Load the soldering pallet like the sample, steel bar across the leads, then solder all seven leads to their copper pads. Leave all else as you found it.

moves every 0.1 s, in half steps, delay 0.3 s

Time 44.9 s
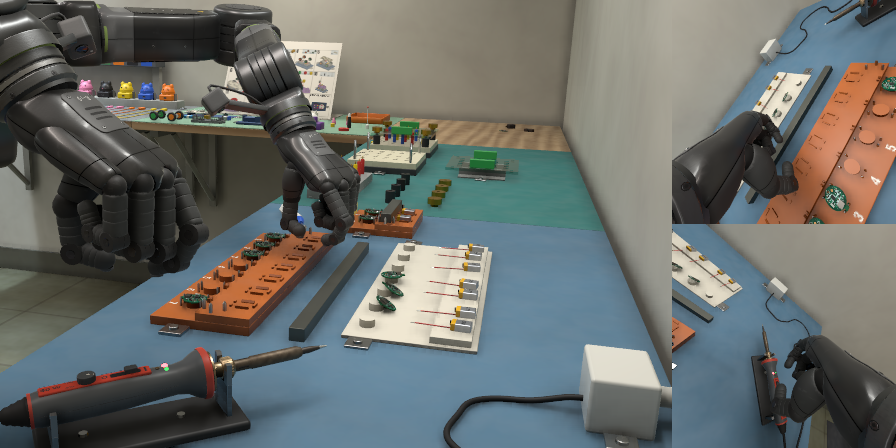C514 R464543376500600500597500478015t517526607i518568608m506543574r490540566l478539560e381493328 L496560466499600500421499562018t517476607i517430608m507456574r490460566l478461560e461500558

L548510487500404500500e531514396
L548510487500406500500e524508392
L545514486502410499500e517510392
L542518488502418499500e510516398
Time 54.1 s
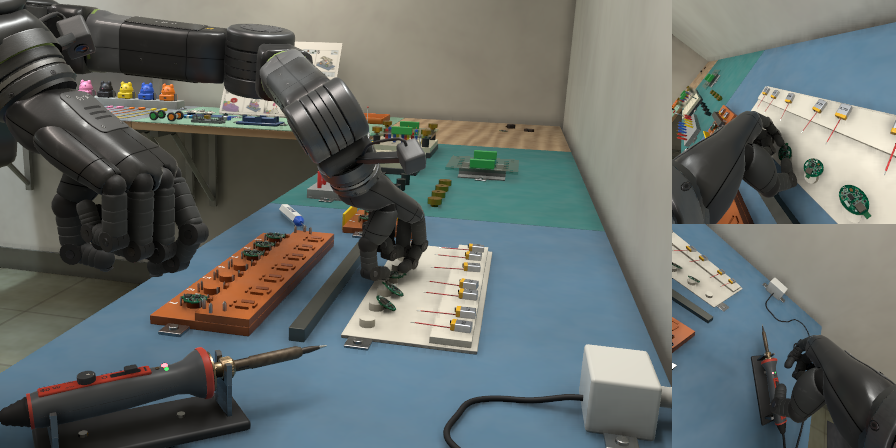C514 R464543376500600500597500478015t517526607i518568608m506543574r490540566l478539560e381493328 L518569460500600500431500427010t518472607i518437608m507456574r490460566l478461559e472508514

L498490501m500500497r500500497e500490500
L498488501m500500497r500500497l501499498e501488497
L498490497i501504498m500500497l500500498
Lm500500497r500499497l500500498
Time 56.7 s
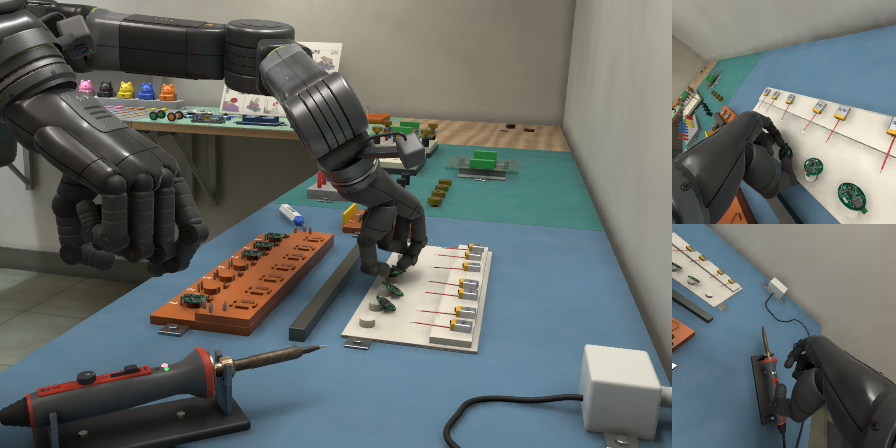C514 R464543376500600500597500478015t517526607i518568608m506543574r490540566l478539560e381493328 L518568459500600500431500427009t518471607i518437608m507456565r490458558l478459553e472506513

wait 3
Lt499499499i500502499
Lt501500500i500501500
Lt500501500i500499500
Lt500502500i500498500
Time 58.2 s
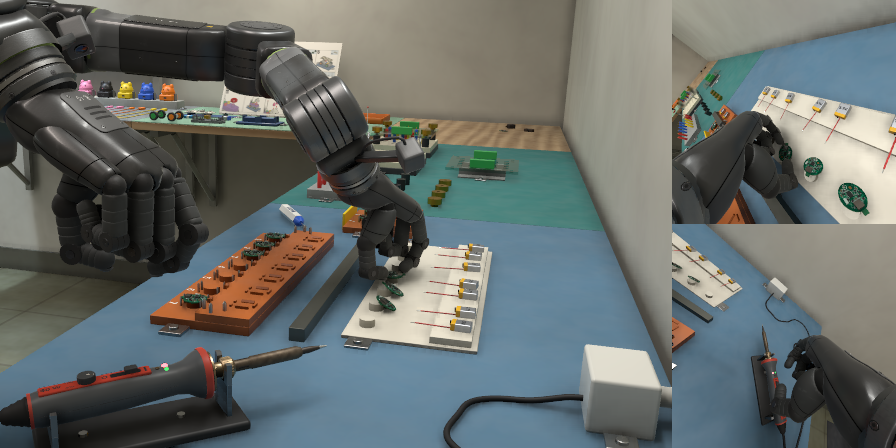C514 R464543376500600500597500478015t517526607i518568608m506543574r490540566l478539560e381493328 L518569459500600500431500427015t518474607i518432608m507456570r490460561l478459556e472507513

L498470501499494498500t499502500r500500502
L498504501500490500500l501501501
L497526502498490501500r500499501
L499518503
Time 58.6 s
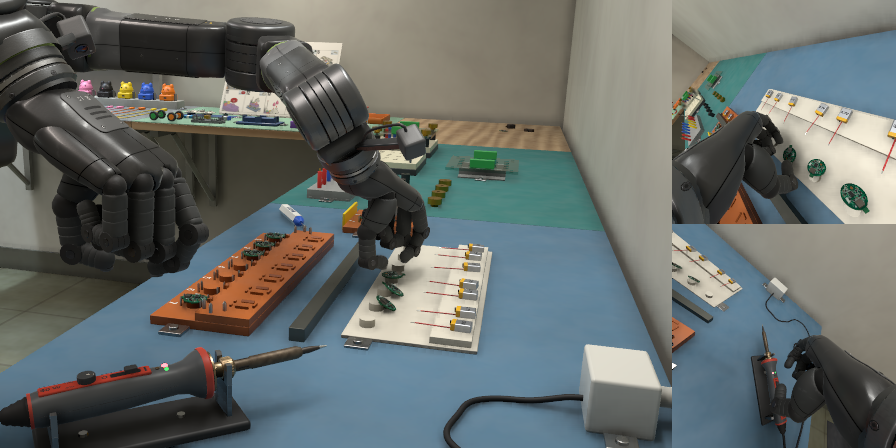C514 R464543376500600500597500478015t517526607i518568608m506543574r490540566l478539560e381493328 L518564459500600500432500427017t517475606i517430608m506456574r490461564l478459558e472505514

L499504503l500501501
hold
hold
hold
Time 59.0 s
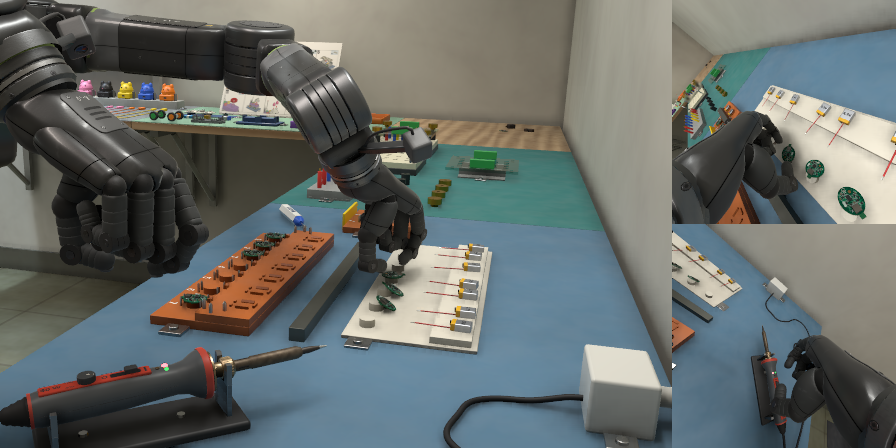C514 R464543376500600500597500478015t517526607i518568608m506543574r490540566l478539560e381493328 L518566459500600500436500423018t517476606i517430607m506456574r490460566l479460559e472507512

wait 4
L499504503
L499510503500498500500
L499510503
L501506502
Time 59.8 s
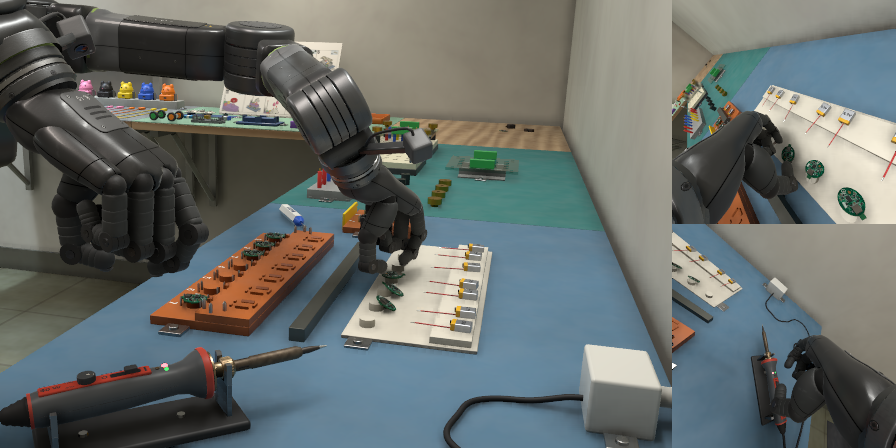C514 R464543376500600500597500478015t517526607i518568608m506543574r490540566l478539560e381493328 L518566459500600500436500423018t517476606i517430607m506456574r490460566l478461559e472507512

L499502503
hold
Lt500497500i500502500
Lt501495500i501505500
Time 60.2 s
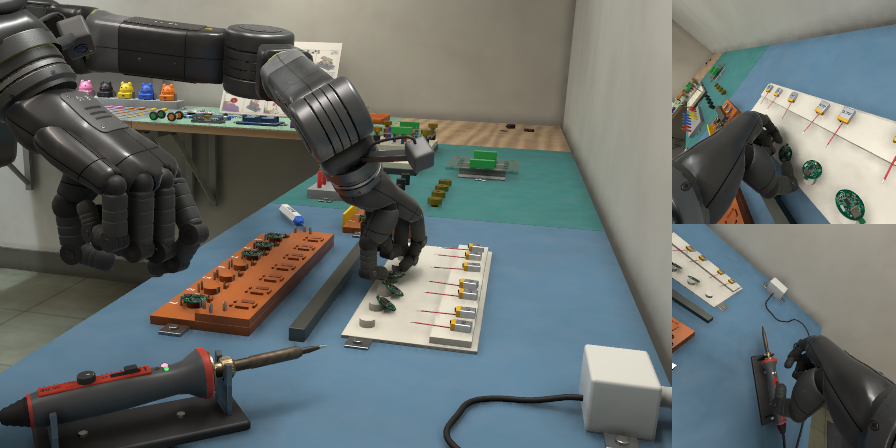C514 R464543376500600500597500478015t517526607i518568608m506543574r490540566l478539560e381493328 L518569459500600500437500423018t517476606i517430607m506456574r490460566l478461559e472508512

hold
Li501505500
Li500505500
Lt500499500i500505500
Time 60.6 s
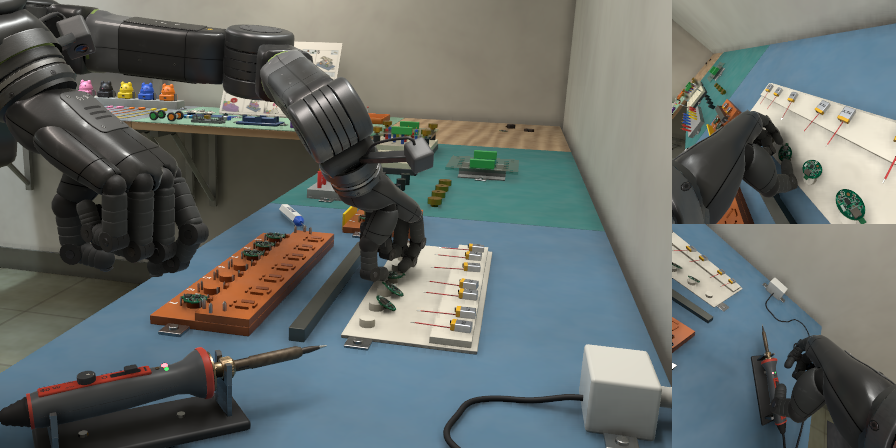C514 R464543376500600500597500478015t517526607i518568608m506543574r490540566l478539560e381493328 L518569459500600500436500423013t517473607i517433607m506456574r490460566l478461559e472508512

Lt500501499i500501499
Lt500498498i500502498m500500498r500500497l501500498
Lm500500497
L498492501t500496499i500504499m500500497r500500497l501500497
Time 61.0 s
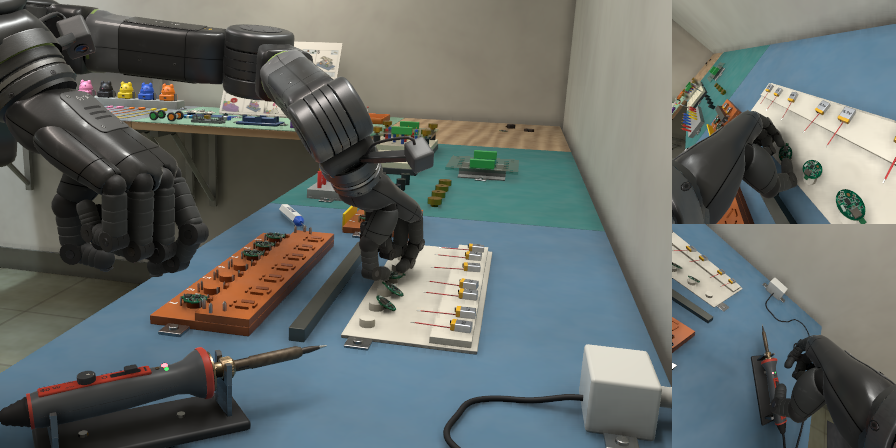C514 R464543376500600500597500478015t517526607i518568608m506543574r490540566l478539560e381493328 L518569459500600500436500423010t517472607i518437608m506456574r490460566l478461559e472508512

L498488501i501504499m500500497r500500497
L500488500m500500497l500500498
L500494500m500500497r500500497l500500498
hold
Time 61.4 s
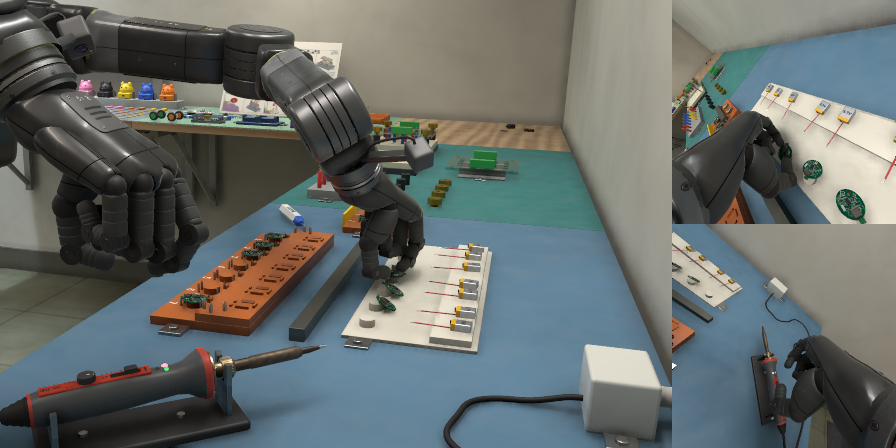C514 R464543376500600500597500478015t517526607i518568608m506543574r490540566l478539560e381493328 L518568459500600500437500423010t518471606i518436608m507456571r490460563l479461557e472508512

Lm500500497r500499498l500499498
hold
hold
Li500505498r500499499l500499499
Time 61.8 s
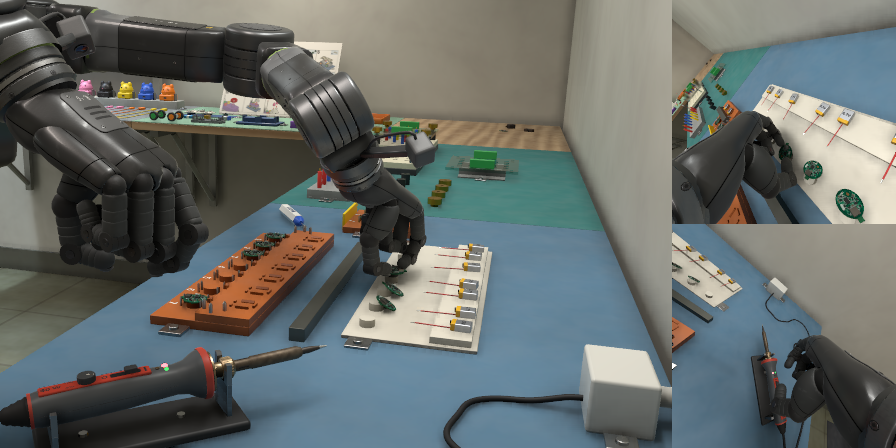C514 R464543376500600500597500478015t517526607i518568608m506543574r490540566l478539560e381493328 L518567459500600500436500423010t518471607i518436608m507456567r490460560l479461554e472507512

hold
hold
hold
hold
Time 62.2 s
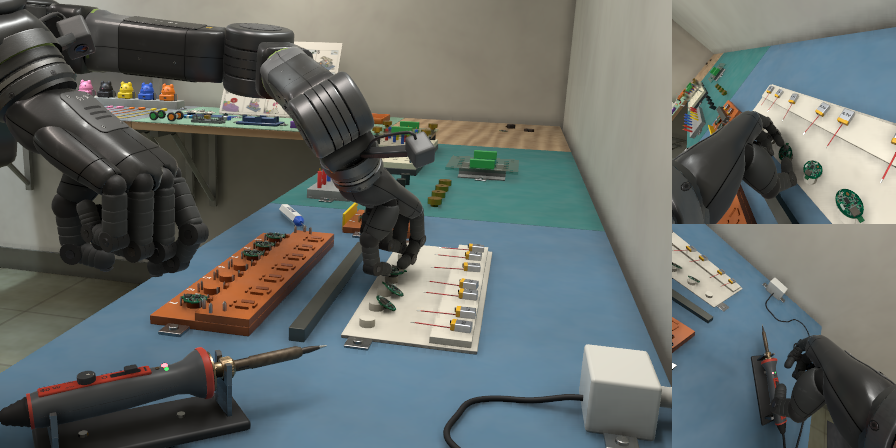C514 R464543376500600500597500478015t517526607i518568608m506543574r490540566l478539560e381493328 L518567459500600500436500423010t518471607i518436608m507456565r490459558l478459553e472507512

L497500502
L495504503
L495504503
L497504504
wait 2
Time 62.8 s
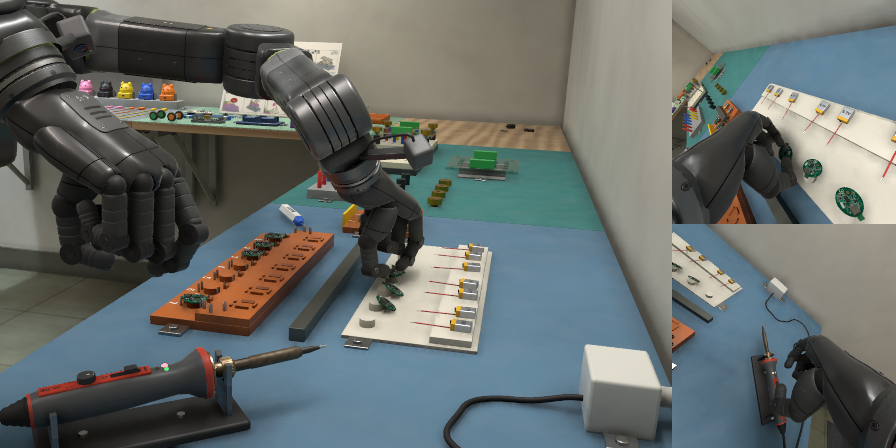C514 R464543376500600500597500478015t517526607i518568608m506543574r490540566l478539560e381493328 L518568459500600500436500423010t518471607i518436608m507456565r490458558l478459553e472508512

hold
Lt500498499i501504499
Lt500499500i500501500
Lt500501500i500499500
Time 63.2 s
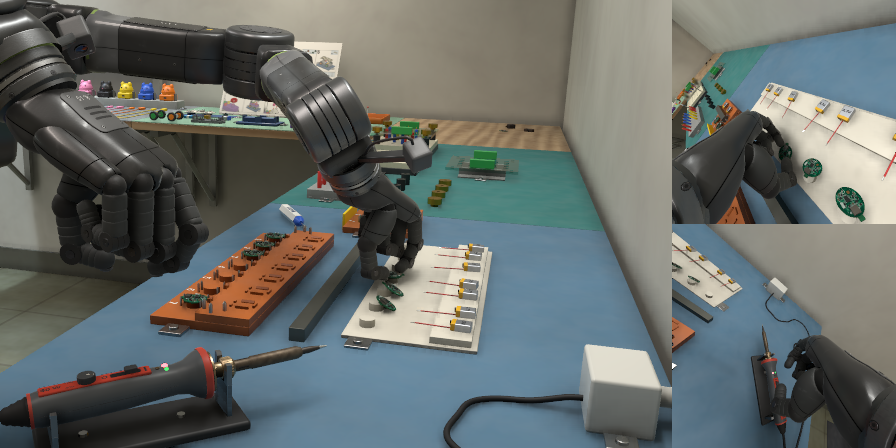C514 R464543376500600500597500478015t517526607i518568608m506543574r490540566l478539560e381493328 L518569459500600500436500423010t518471607i518436608m507456565r490458558l478459553e472508512

Lt500502500i500498500
Lt500503500i500497500
Li500497500m500500504r500500502l500500502
Lm500500506
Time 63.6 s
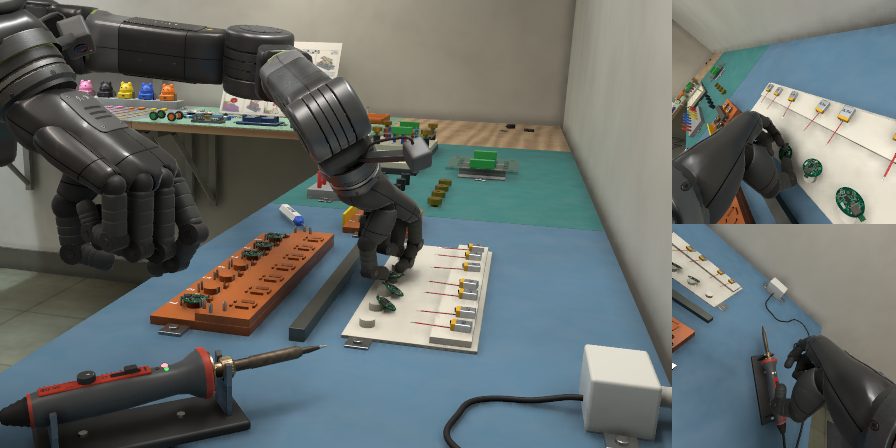C514 R464543376500600500597500478015t517526607i518568608m506543574r490540566l478539560e381493328 L518569459500600500436500423010t518472607i518436608m507456565r490458558l478459553e472508512

Lm500500506r500503504l501502503
L498496501m500500505r500502504l501502503
L498490501t500499499l500501504e501488497
L498482501500498500500t499502499i499498499r500500502l500500503
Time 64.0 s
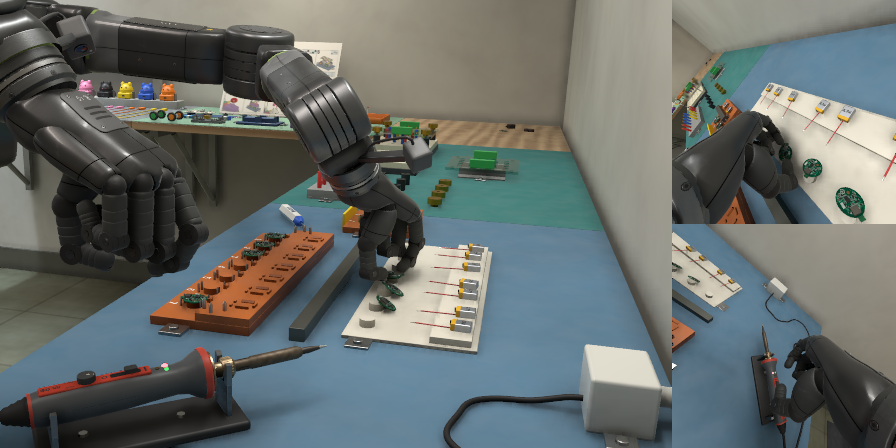C514 R464543376500600500597500478015t517526607i518568608m506543574r490540566l478539560e381493328 L518569459500600500436500423015t518474607i518433608m507456570r490459560l478459554e472508512

L499468503500484500500r500500502
L499460503500468500500l501500501
L498466501500448500500i500499500r500499501e496484452
L498480501502436499500r500499501e493484438
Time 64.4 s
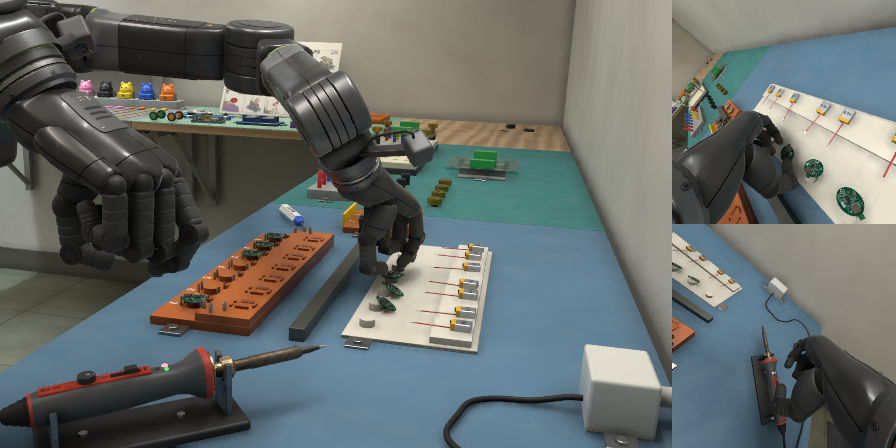C514 R464543376500600500597500478015t517526607i518568608m506543574r490540566l478539560e381493328 L517566459500600500438500422016t517475606i517432608m507457574r490461564l478461559e472506512

L498496501502430499500e488486429
L499506503500430500500
L499518503499436498500
L497530502500448500500
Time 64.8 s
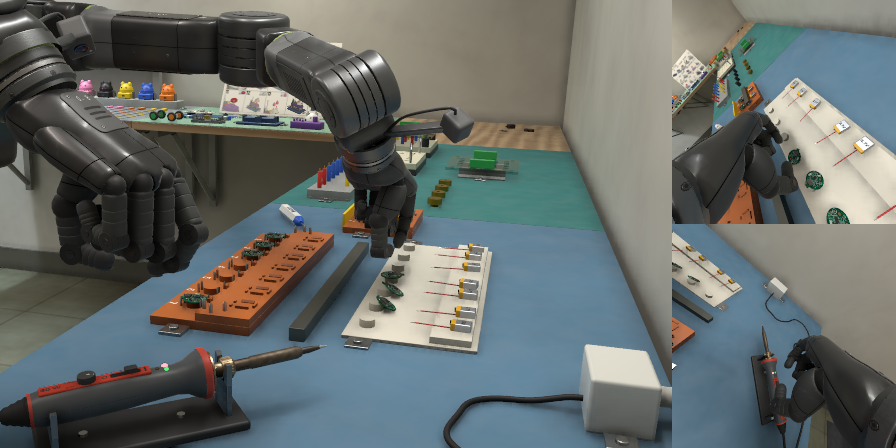C514 R464543376500600500597500478015t517526607i518568608m506543574r490540566l478539560e381493328 L518561459500600500470500404018t517476606i517430607m507457574r490460566l479461559e471503504

L497524502500468500500
hold
hold
hold
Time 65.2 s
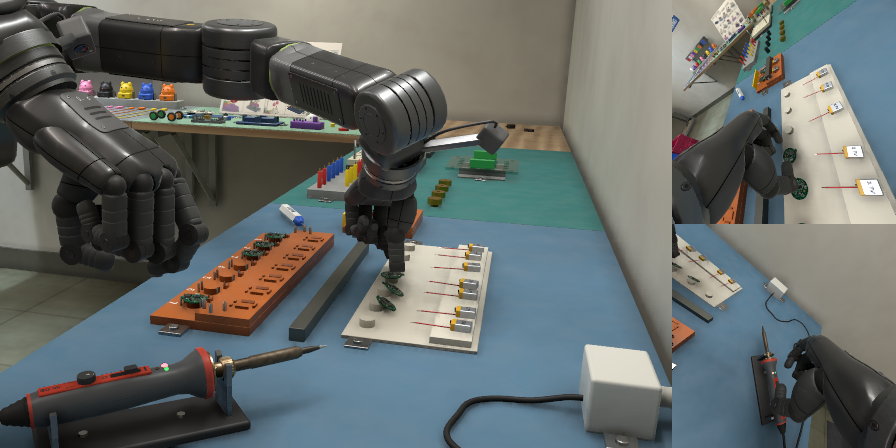C514 R464543376500600500597500478015t517526607i518568608m506543574r490540566l478539560e381493328 L518566459500600500512500401018t517476606i517430607m507457574r490460566l479461559e468506491

L499498503
hold
hold
hold
hold
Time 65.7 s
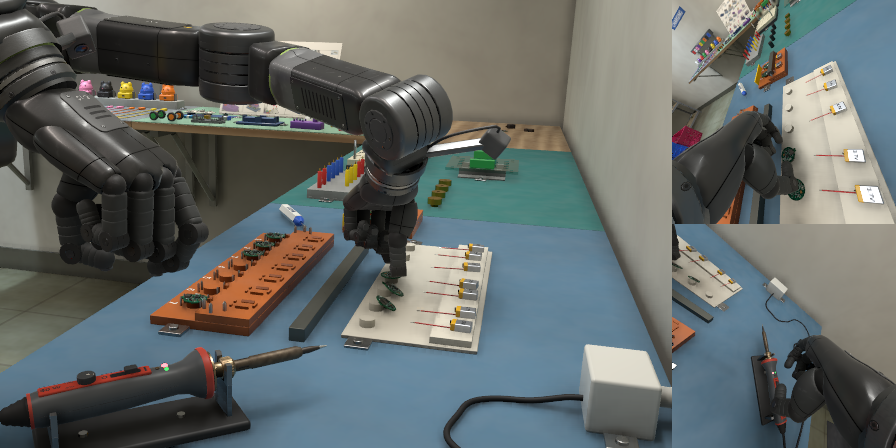C514 R463543376500600500597500478015t517526607i518568608m506543574r490540566l478539560e381493328 L517566459500600500514500401018t517476606i517430607m507457574r490460566l479461559e467508489

L499504503
L498510501
L498510501
L498508501t500498500i500502500
Lt501495500i501505500
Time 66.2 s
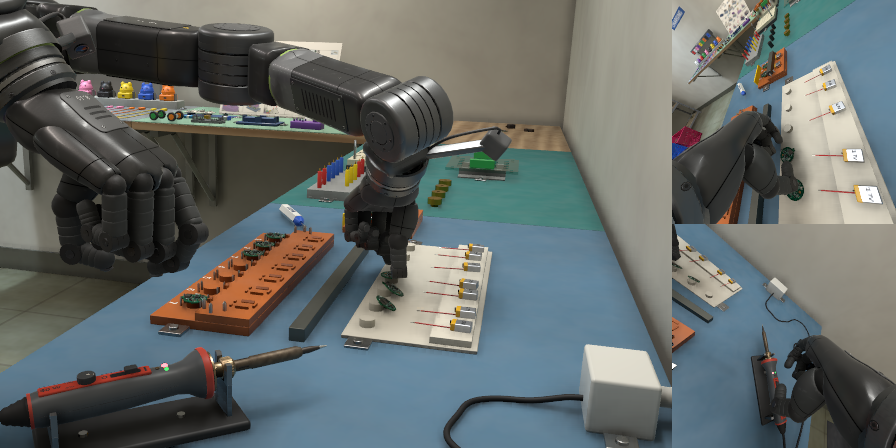C514 R464543376500600500597500478015t517526607i518568608m506543574r490540566l478539560e381493328 L518567459500600500514500401018t517476606i517430607m507457574r490460566l479461559e467508489

hold
Li500505500
Lt500498500i500504500
Li500505500
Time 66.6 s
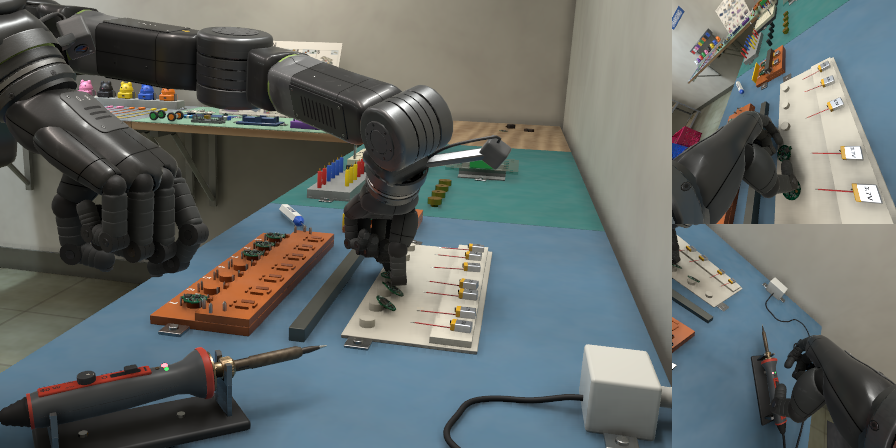C514 R464543376500600500597500478015t517526607i518568608m506543574r490540566l478539560e381493328 L518569459500600500514500401013t517473606i518434607m507457574r490460566l479461559e467509488

Lt499501499i500501499
Lt500499499i500502499m500500497r500500497l500500498
L497498504
L497492504t501496499i501504499m500500497r500500497l500500497
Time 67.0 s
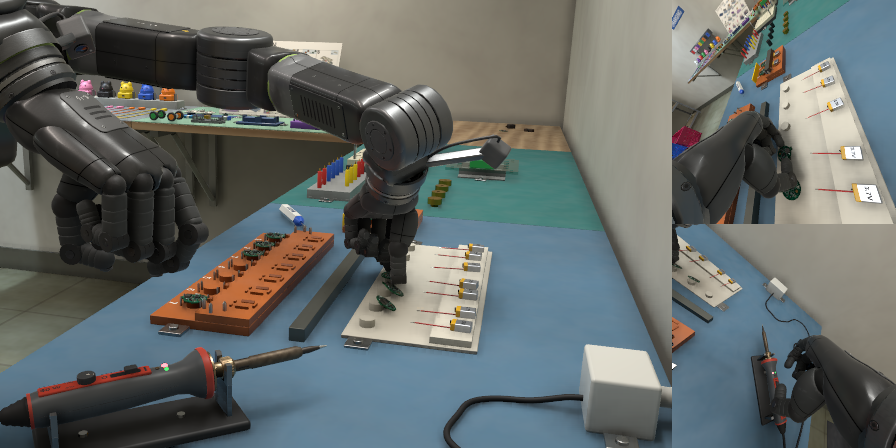C514 R464543376500600500597500478015t517526607i518568608m506543574r490540566l478539560e381493328 L518569459500600500514500401010t517472607i518437608m507457574r490460566l479461559e467509488

L497486502500504500500m500500497r500500497
L489476501500522500500m500500497l500500498
L479470503500546500500m500500497r500500497l500499498e522466563
L470470508500566500500e524454583
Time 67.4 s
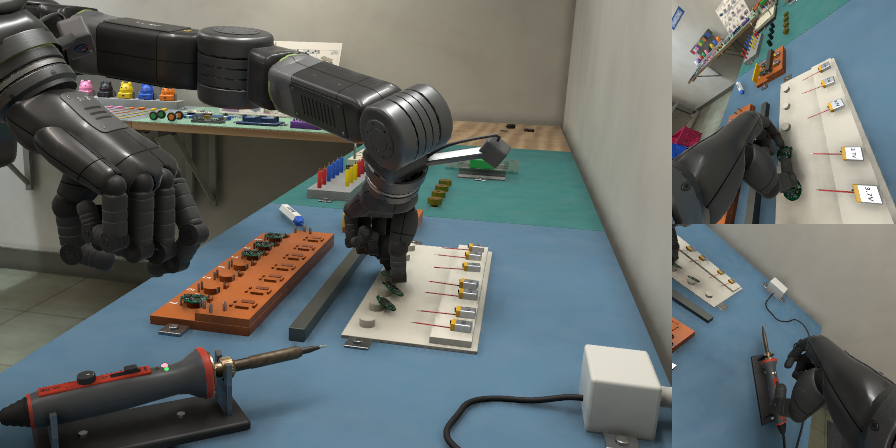C514 R464543376500600500597500478015t517526607i518568608m506543574r490540566l478539560e381493328 L518568459500600500514500401009t518471606i518437608m507456570r491460563l479461557e467509489

L463480507500578500500m500499498r499499498l500499498e516456582
L459486505498586501500e511464581
L456488504499590503500e507468581
L459490505501590502500m500500499r500498499e502472577
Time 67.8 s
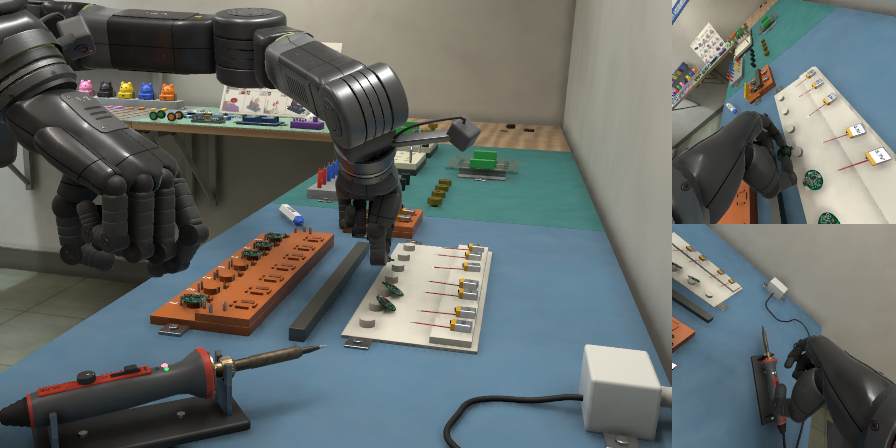C514 R464543376500600500597500478015t517526607i518568608m506543574r490540566l478539560e381493328 L514563459501600500479500402009t518471606i518437608m507456567r491460559l479460554e470503500

L458492503500590500500e498474574
L458494503500592500500
L456496504498592501500
L457496506498592501500
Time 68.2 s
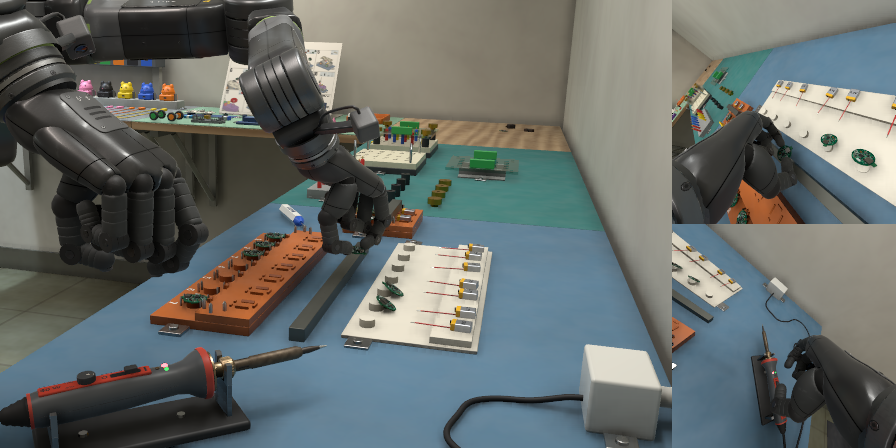C514 R464543376500600500597500478015t517526607i518568608m506543574r490540566l478539560e381493328 L506561460500600500426500433009t518471606i518437608m507456566r490458558l478459553e472496516

L459496505500592500500
L459496505500590500500
L459498505500590500500
L459498505499590503500e471496576
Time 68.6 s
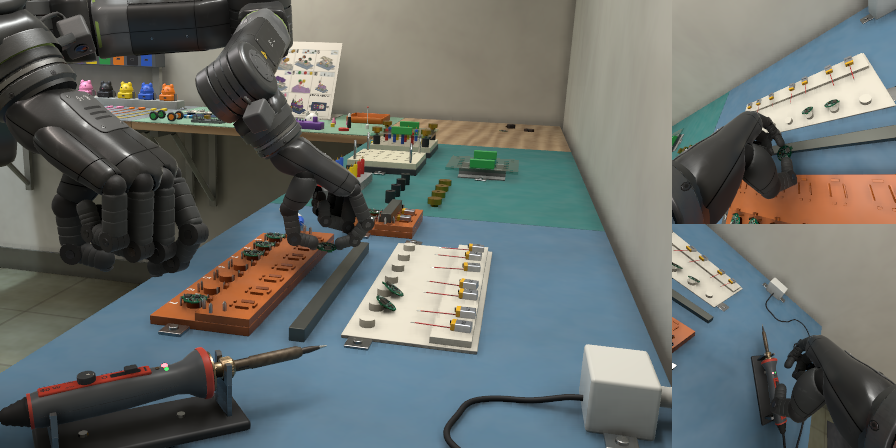C514 R464543376500600500597500478015t517526607i518568608m506543574r490540566l478539560e381493328 L497561460500600500400500491009t518471606i518437608m507456565r490458558l478459553e470493533

L460500506499590503500e471490562
L462500505498592501500e472488552
L461500504498590501500
L463502504500584500500
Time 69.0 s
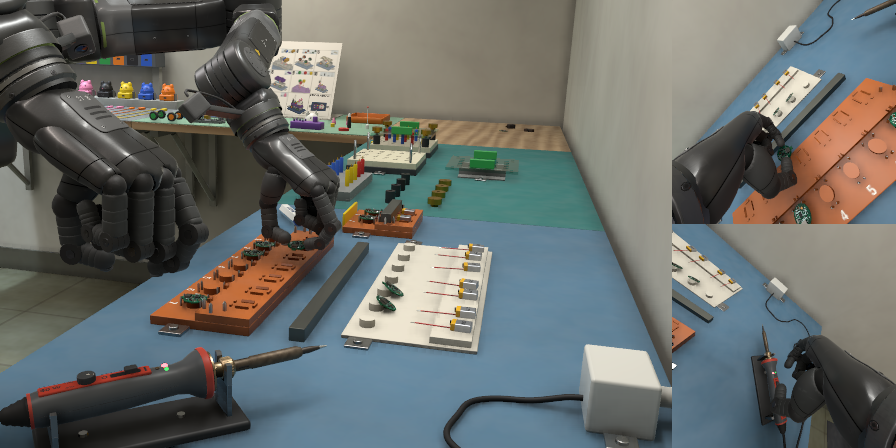C514 R464543376500600500597500478015t517526607i518568608m506543574r490540566l478539560e381493328 L489561461500600500415500552009t518471606i518437608m507456565r490458558l478459553e465493549

L467502502498576501500
L470504503498574501500
L470504503500574500500
L468508504500574500500
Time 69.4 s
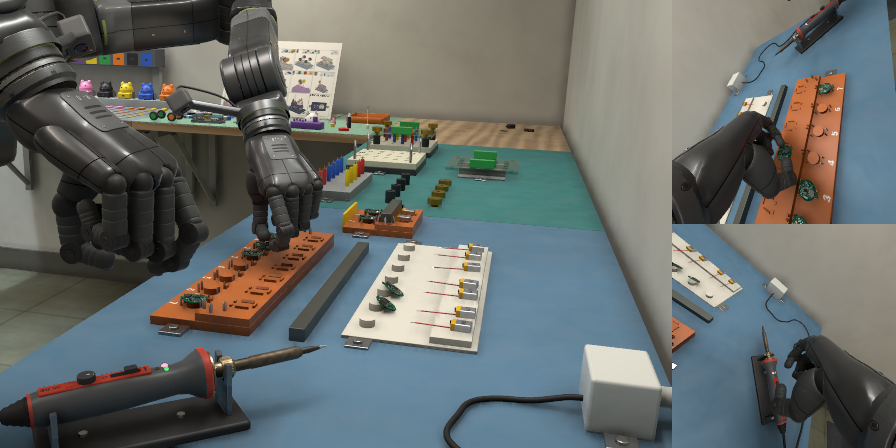C514 R464543376500600500597500478015t517526607i518568608m506543574r490540566l478539560e381493328 L481561461500600501460499592009t518471606i518437608m507456565r490458558l478459553e460490557

L469514501500570500500
L473516501498558501500
L483510503498534501500
hold
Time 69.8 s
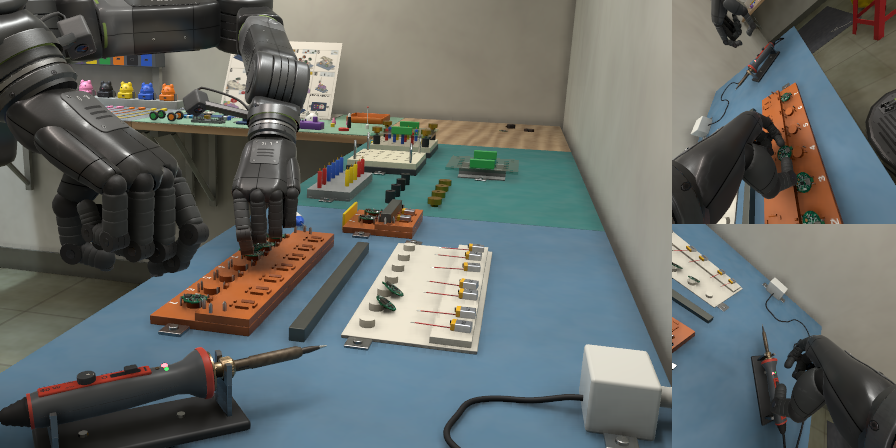C514 R464543376500600500597500478015t517526607i518568608m506543574r490540566l478539560e381493328 L475563462500600501509500600009t518471606i518437608m507456565r490458558l478459553e460493558

hold
hold
hold
hold
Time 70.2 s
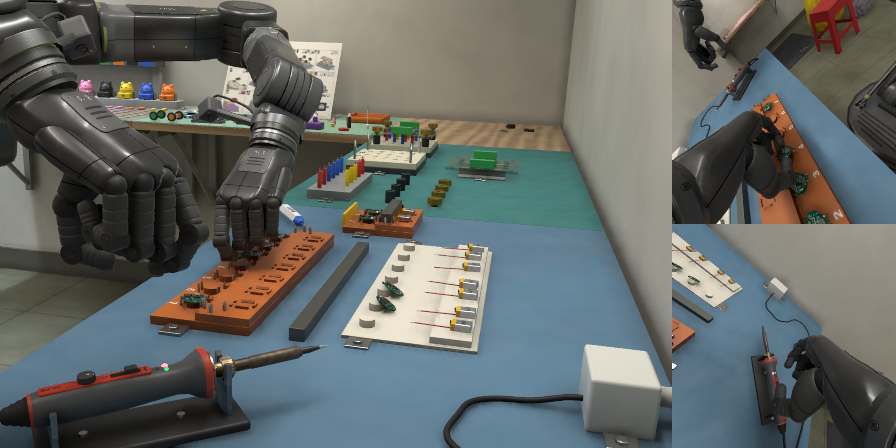C514 R464543376500600500597500478015t517526607i518568608m506543574r490540566l478539560e381493328 L473565462499600500530500595009t518471606i518437608m507456565r490458558l478459553e462499556

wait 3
L500500500499510514500
L502500499497516527500
L502500499497514523500
L501500502
L497504502
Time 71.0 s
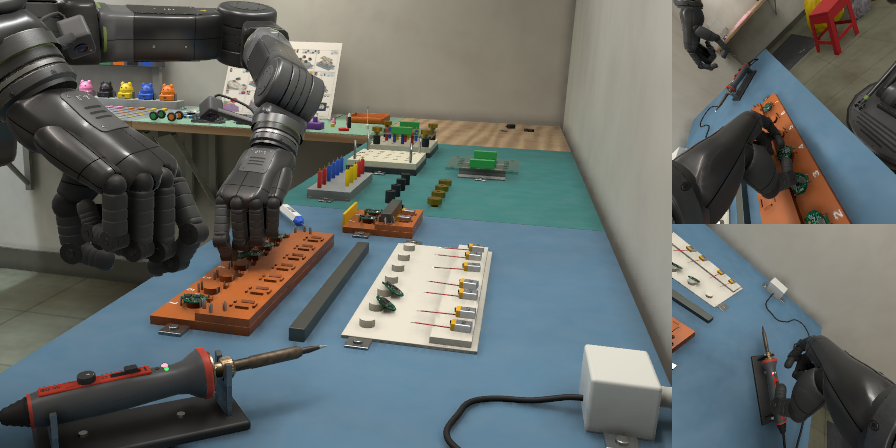C514 R463543376500600500597500478015t517526607i518568608m506543574r490540566l478539560e381493328 L473565462496600500532501595009t518471606i518437608m507456565r490458558l478459553e462500556

L497508502
L497510502
L499508503
hold
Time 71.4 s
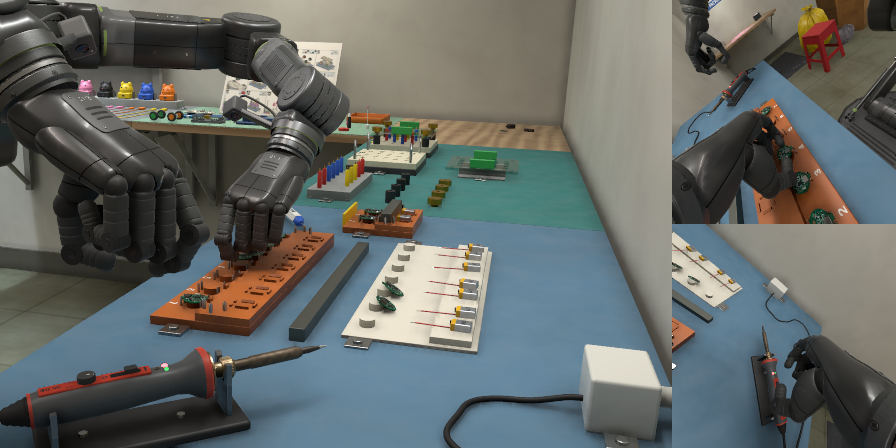C514 R464543376500600500597500478015t517526607i518568608m506543574r490540566l478539560e381493328 L473566461486599499537506593009t518471606i518437608m507456565r490458558l478459553e463503553

hold
Lt499498499i501505497
hold
hold
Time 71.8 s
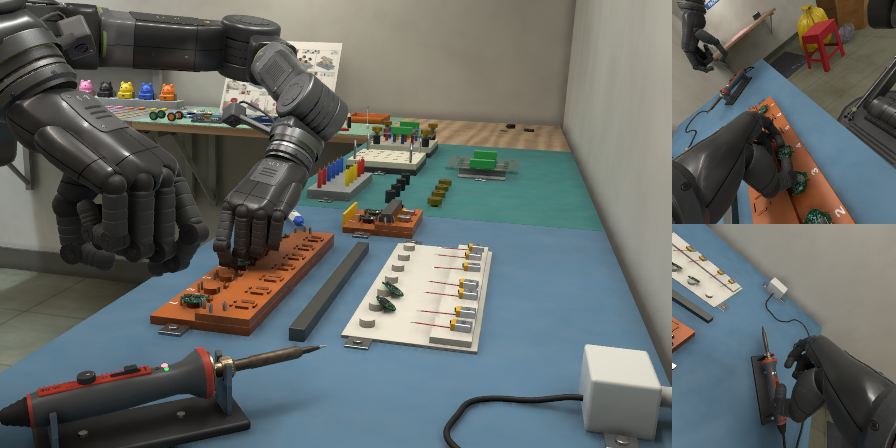C514 R464543376500600500597500478015t517526607i518568608m506543574r490540566l478539560e381493328 L472567462486599499537506593009t518470606i518437608m507456565r490458558l478459553e463504553

Lt499499499i500503499
Lt500500499i500500501
L500500500t500501500i500499500
Lt500502500i500498500
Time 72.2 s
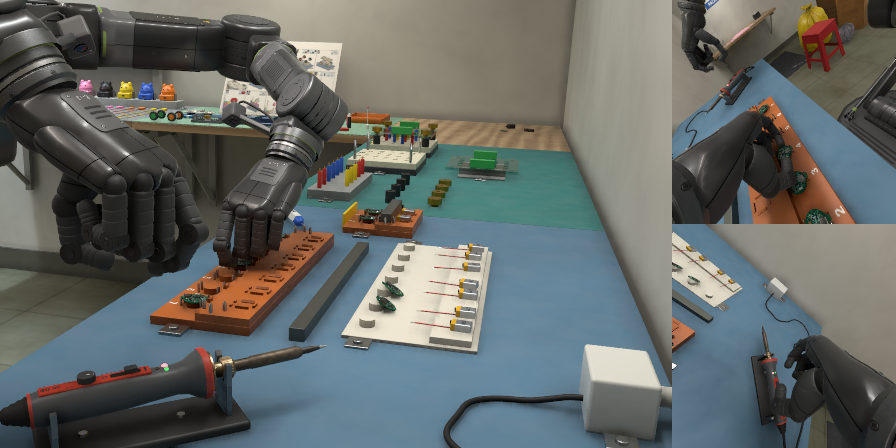C514 R464543376500600500597500478015t517526607i518568608m506543574r490540566l478539560e381493328 L472567462486599499537506593009t518471607i518437608m507456565r490458558l478459553e463504553

Lt500503501i500497500
Lt499504501
Li500498500
Lt499503500
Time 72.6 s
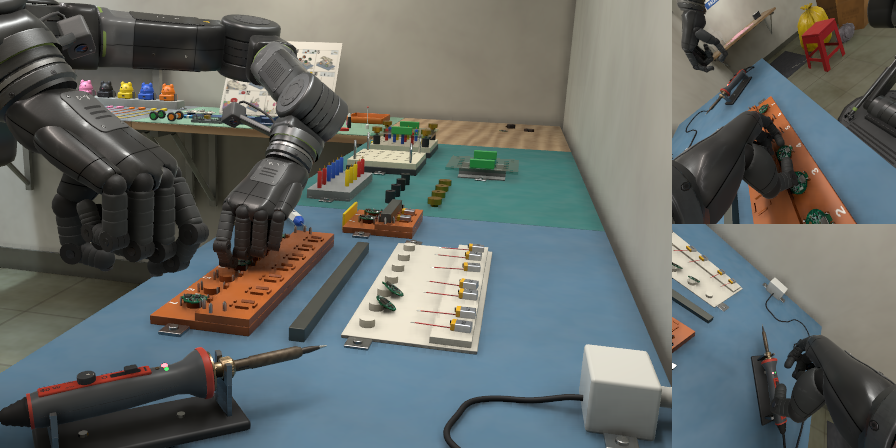C514 R464543376500600500597500478015t517526607i518568608m506543574r490540566l478539560e381493328 L472567462486599499537506593011t519471606i518436608m507456565r490458558l478459553e463504553

L499496503t499503500
L499490503
L512478498501496502500t498506500i499497499m500501503r500500502l500500502
L535466489504488503500t499502500m500501505l500500503
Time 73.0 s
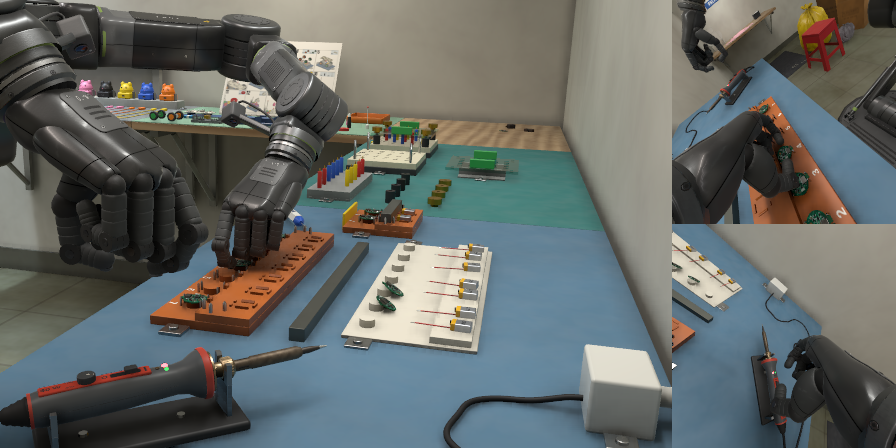C514 R463543376500600500597500478015t517526607i518568608m506543574r490540566l478539560e381493328 L472567461487599499537506593014t519474606i518433608m507456565r490458558l478459553e463504553

L564464480509478504500t499500500m500500506r500503504l500500503e518476462
L589474471513470507500m500500505r500502504l500500503e525478442
L602488466514468508500m500500504r500500503e528488427
L607498465513466511500r500499503e526498419
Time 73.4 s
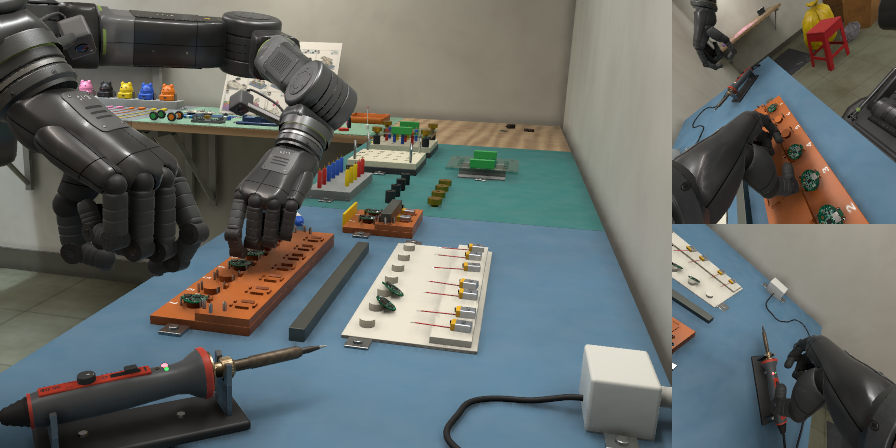C514 R464543376500600500597500478015t517526607i518568608m506543574r490540566l478539560e381493328 L477563460485599500532504595020t517478606i517430608m507457569r490458560l478460555e464503552

L607504465512466509500r500500502l501500501e524504411
L608510467512464509500e521510399
L600518469512466509500r500501501l500501501
L586528473510470510500l500501501
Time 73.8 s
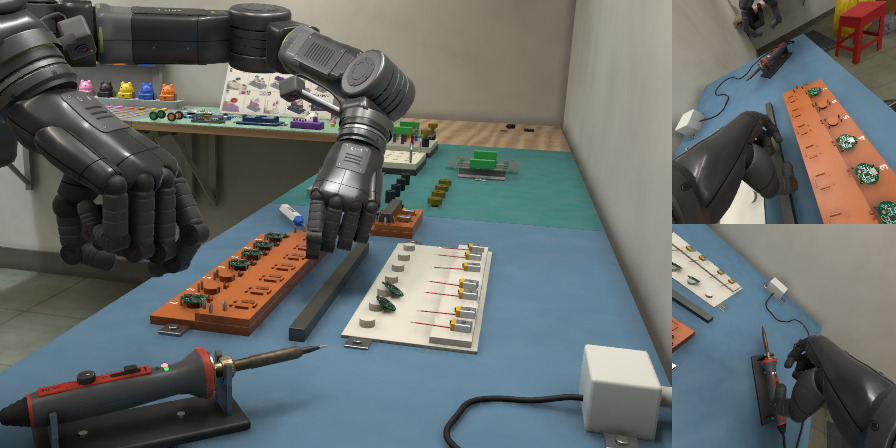C514 R464543376500600500597500478015t517526607i518568608m506543574r490540566l478539560e381493328 L498561454477597505509497600018t517477606i517430607m507457574r490459564l478460558e469500539

L558528481507478508500r500500501
L527516492
hold
hold
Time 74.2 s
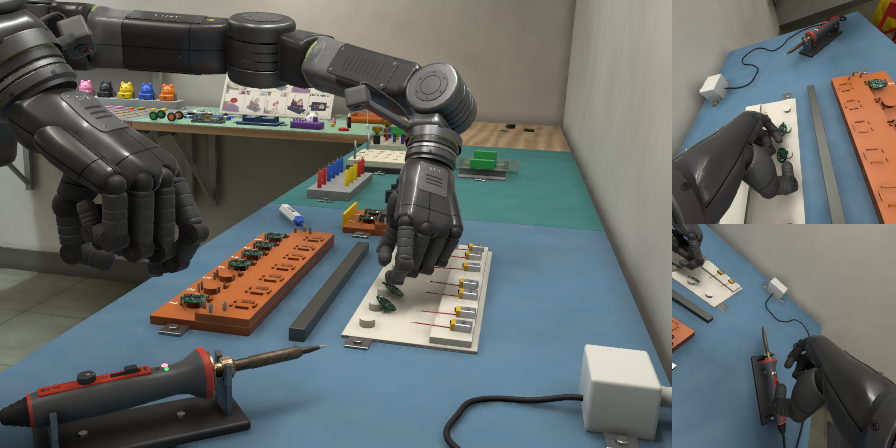C514 R464543376500600500597500478015t517526607i518568608m506543574r490540566l478539560e381493328 L517565447468595507488489599018t517477606i517430607m507457574r490460566l478461559e472504517

hold
hold
hold
hold
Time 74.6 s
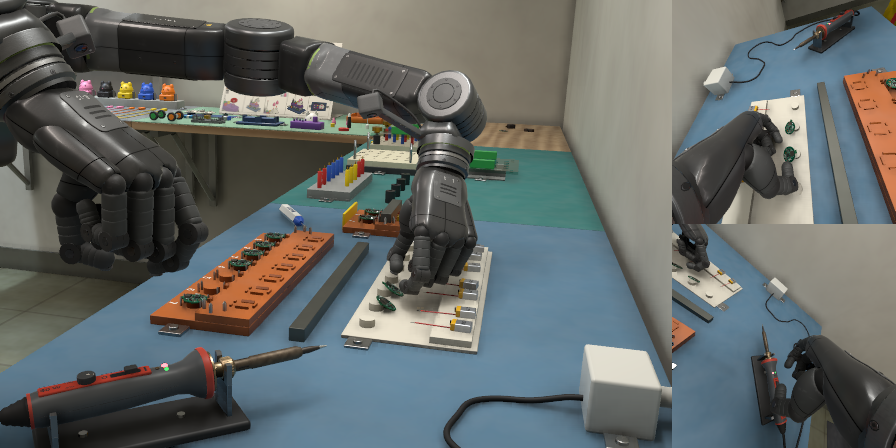C514 R463543376500600500597500478015t517526607i518568608m506543574r490540566l478539560e381493328 L519566447468594507485488598018t517477606i517430607m507457574r490460566l478461559e472506512

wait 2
L495506503499500498500
L492514502498500497500
L492516502
L495510503
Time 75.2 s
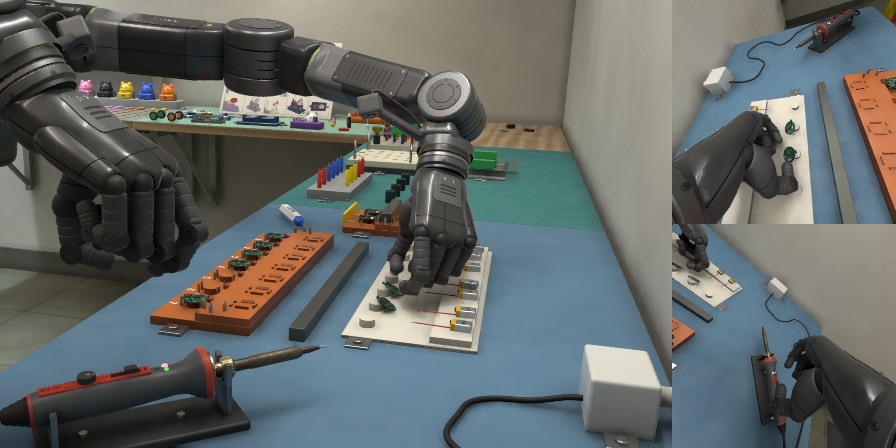C514 R464543376500600500597500478015t517526607i518568608m506543574r490540566l478539560e381493328 L519567447468594507485488598018t517477606i517430607m507457574r490460566l478461559e472506512

L497504502
L497500502
hold
Lt500495500i500505500
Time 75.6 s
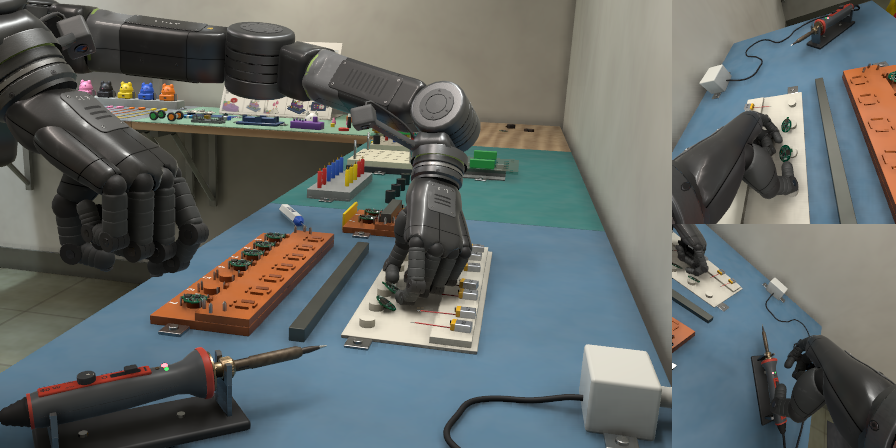C514 R464543376500600500597500478015t517526607i518568608m506543574r490540566l478539560e381493328 L518570447469595506485489598018t517477606i517430607m507457574r490460566l478461559e472507514

hold
Lt501496500
Lt501498500i501504500
Li500504501
Lt500502500i500501500
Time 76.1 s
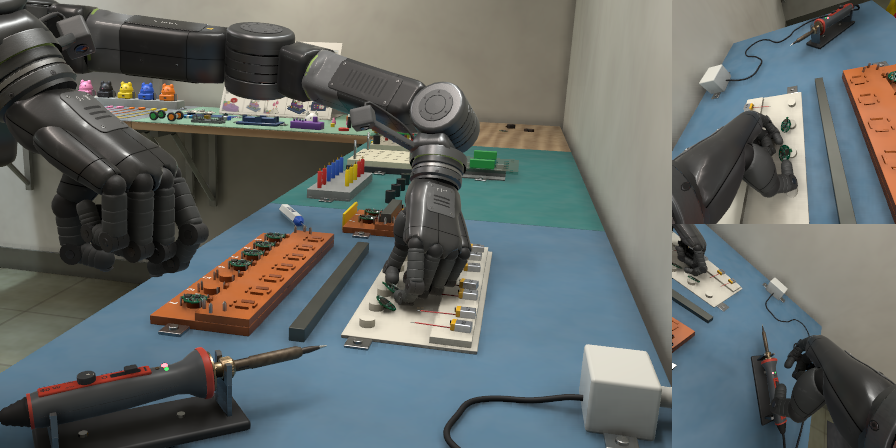C514 R464543376500600500597500478015t517526607i518568608m506543574r490540566l478539560e381493328 L518570447469595506485489598013t517473606i517433607m507457574r490460566l478461559e472508514

Lt499499499i500501499m500500499r500500498l501500499
Lm500500497r500500497l501500497
L499494503t500496499i500503499
L501490502m500500497r500500497l500500498
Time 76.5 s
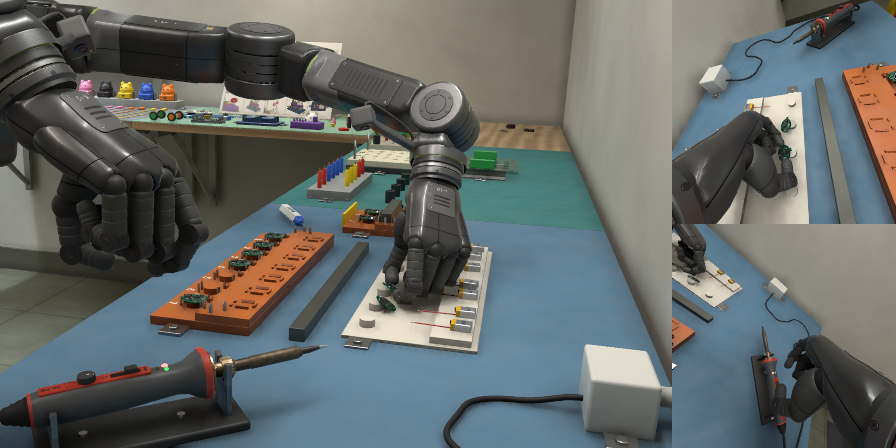C514 R464543376500600500597500478015t517526607i518568608m506543574r490540566l478539560e381493328 L518570447469595506485489598011t518473607i518436608m507457574r490460566l478461559e472508514

L501486502i501503499m500500497r500500497l500500498
L500486500t501497499i501503499m500500497l500500498
L486478503498500497500m500500497r500499497l500499498
L462466505498502492500i500504499m500500497l500499498
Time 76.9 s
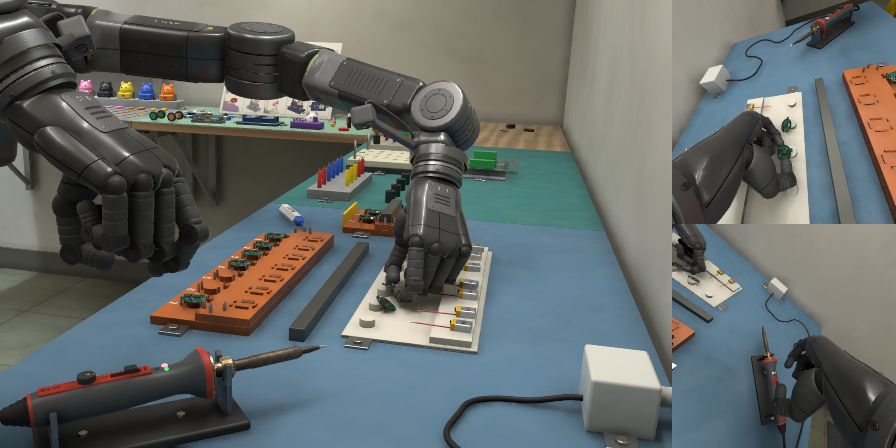C514 R464543376500600500597500478015t517526607i518568608m506543574r490540566l478539560e381493328 L518569447469595506485489598010t517471606i518437607m507457571r490460563l479461556e472507514

L432460510498506488500m500499498e498452586
L410468511496508484500r499499499e491450590
L397480512496510484500e484456587
L390488511495510482500e482462574
